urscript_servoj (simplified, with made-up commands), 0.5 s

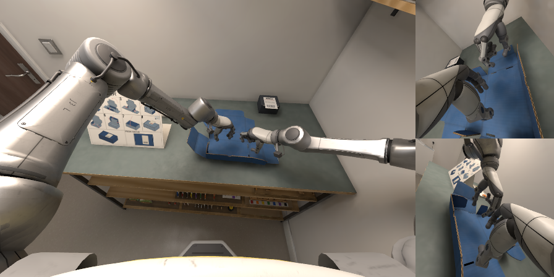R joints 50 67 -85 97 -53 4 129, 583 -195 95, 12 25 -96, 68 68 26, 28, tips 15 20 122, 16 81 123, 7 47 81, -11 44 72. L joints 94 24 -129 83 16 1 91, 633 -80 98, -1 1 -100, -37 93 1, 47, tips 14 -21 134, 25 -84 135, 7 -83 135, -11 -43 70. Torso joints 868. Base. Head 0 50. Camera 134 -2 701, 63 0 -77, 0 -100 0
right: servoj([0.8647, 1.1707, -1.4887, 1.7000, -0.9198, 0.0720, 2.2486])
right: rq_move(187)
right: set_thumb([0.015, 0.020, 0.122])
right: set_index([0.016, 0.081, 0.123])
right: set_middle([0.007, 0.047, 0.081])
right: set_ring([-0.011, 0.044, 0.072])
left: servoj([1.6339, 0.4135, -2.2478, 1.4566, 0.2788, 0.0182, 1.5834])
left: rq_move(140)
left: set_thumb([0.014, -0.021, 0.134])
left: set_index([0.025, -0.084, 0.135])
left: set_middle([0.007, -0.083, 0.135])
left: set_ring([-0.011, -0.043, 0.070])
set_torso([0.868])
set_base([0.000, 0.000, 0.0000])
set_head([0.0000, 0.8797])

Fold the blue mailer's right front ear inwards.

right: servoj([0.9760, 1.2285, -1.8674, 1.9792, -0.6734, -0.5628, 2.2504])
right: rq_move(186)
right: set_thumb([0.015, 0.021, 0.122])
left: servoj([1.4821, 0.3575, -2.2161, 1.3228, 0.2617, 0.0127, 1.5128])
left: rq_move(128)
left: set_thumb([0.013, -0.017, 0.134])
left: set_index([0.025, -0.085, 0.135])
left: set_middle([0.006, -0.085, 0.135])
left: set_ring([-0.011, -0.043, 0.071])
set_base([0.000, 0.000, 0.0002])
